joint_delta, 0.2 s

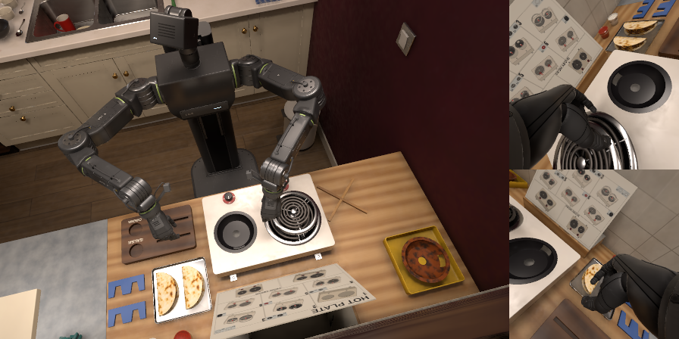R joints 100 48 -94 93 85 -62 44, 596 -175 1054, -12 19 -97, 98 15 -9, 14, tips 13 21 104, 13 58 105, 5 37 63, -8 34 56, -18 33 50. L joints 111 33 -113 82 102 -60 26, 599 133 1034, -25 3 -97, -90 35 25, 31, tips 12 -7 105, 12 -64 105, 6 -36 62, -8 -34 55, -18 -32 50. Torso joints 716. Base. Camera 999 53 2030, -50 7 -87, 24 97 -6

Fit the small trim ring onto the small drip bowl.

R510421481514452499622499t500500500i500500500m500500500r500500500l501500499 L515620486557481528516489t500490500i500505500m500500500r500500500l500500499 B500500500
